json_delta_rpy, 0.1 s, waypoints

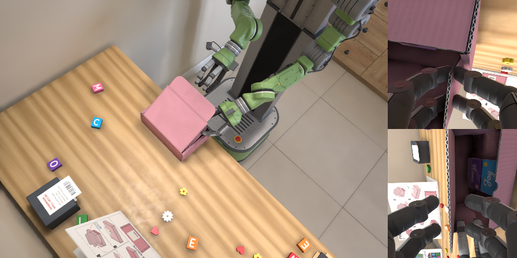R 488 2 199, 85 5 -52, -52 0 -85, 28, tips 18 -22 147, 18 22 146, -18 22 146, -18 -22 147. L 572 108 104, 84 -25 -48, 18 97 -19, 0, tips 19 7 145, 18 -6 146, -18 -7 146, -18 6 145. Base. Camera 1057 356 1140, -39 -24 -89, -70 70 13

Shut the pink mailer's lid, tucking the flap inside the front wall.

{"right": {"position": {"x": 1.1, "y": 19.3, "z": -1.0}, "rotation": {"roll": 0.2, "pitch": 0.2, "yaw": 0.3}, "thumb": {"thumb_x": 0.0, "thumb_y": -0.1, "thumb_z": 0.0}, "index": {"index_x": 0.0, "index_y": 0.1, "index_z": -0.1}, "middle": {"middle_x": 0.0, "middle_y": -0.8, "middle_z": -0.1}, "ring": {"ring_x": 0.0, "ring_y": -0.1, "ring_z": 0.0}}, "left": {"position": {"x": -0.2, "y": 0.6, "z": 0.4}, "rotation": {"roll": -0.2, "pitch": -0.2, "yaw": 0.4}, "thumb": {"thumb_x": 0.5, "thumb_y": -19.2, "thumb_z": -10.2}, "index": {"index_x": 0.0, "index_y": 33.2, "index_z": -22.6}, "middle": {"middle_x": 0.0, "middle_y": 36.9, "middle_z": -28.0}, "ring": {"ring_x": 0.0, "ring_y": -27.2, "ring_z": -16.2}}, "base": {"forward": 0.2, "left": 0.1, "turn_left": 0.0}}
